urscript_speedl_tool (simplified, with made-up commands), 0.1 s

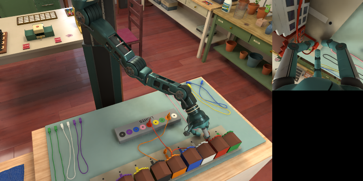R 326 809 533, 43 90 -8, -27 21 94, 25, tips 0 -21 152, 18 10 153, -18 10 152. Base. Camera 1708, 0 70 72, 100 0 0

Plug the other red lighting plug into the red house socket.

speedl(in_tool([-0.004, -0.005, 0.001, 0.03, -0.31, 0.06]), a=5)
rq_move(212)
set_thumb([0.000, 0.000, 0.000])
set_index([0.000, 0.000, 0.000])
set_middle([0.000, 0.000, 0.000])
set_base([0.000, 0.000, 0.00])
